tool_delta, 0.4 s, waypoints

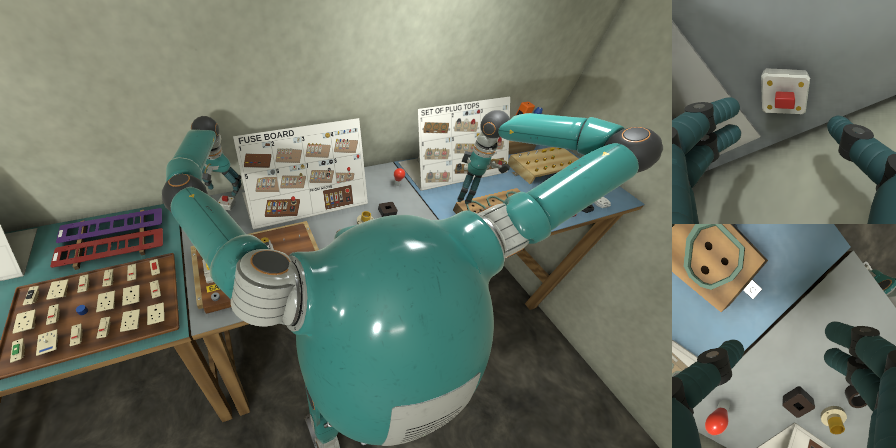R 452 685 824, 1 100 1, -37 1 -93, 63, tips 0 -40 145, 12 39 147, -12 40 147. L -333 774 886, 1 100 9, -98 0 17, 68, tips 0 43 145, 12 -42 147, -12 -42 146. Base. Camera 856, 4 72 69, 100 -6 0

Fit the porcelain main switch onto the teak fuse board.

R500500500500500500501t500499500m500500500 L503500561500500500501t500501500i500500500m500500500 B500500500
